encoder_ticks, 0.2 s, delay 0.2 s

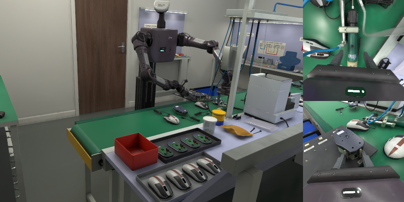R joints 35 8 -115 90 36 -37 -138, 307 218 28, 54 68 -49, 79 -62 1, 49. L joints 86 20 -118 51 -62 16 51, 615 212 70, 1 -3 -100, 97 26 0, 64. Torso joints 778. Base. Camera 1664 -1310 642, -75 58 -32, 60 80 6
2448,2143,745,3068,2458,1626,477,49,3028,2270,701,2625,1338,2233,2627,64,778,0,0,2048

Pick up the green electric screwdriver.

2448,2147,751,3070,2447,1628,488,40,2985,2243,692,2568,1366,2237,2613,64,778,0,0,2048
